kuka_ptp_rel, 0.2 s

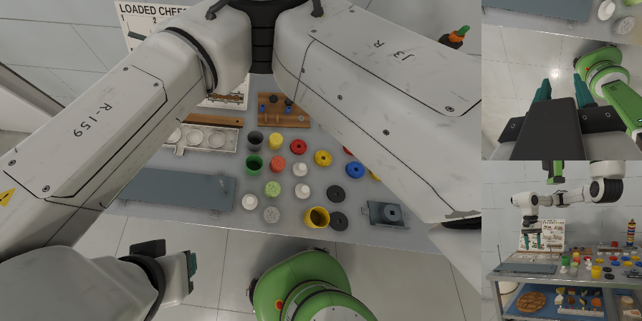R joints -2 83 -92 124 -97 92 -42, 485 301 228, 0 0 -100, -22 -98 0, 46. Torso joints 488. Base. Head -24 69. Camera 493 172 582, 33 -15 -93, -41 -91 0

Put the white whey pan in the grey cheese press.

PTP_REL {A1 5.85, A2 0.08, A3 -0.98, A4 -3.89, A5 -0.38, A6 -1.45, A7 -7.01}
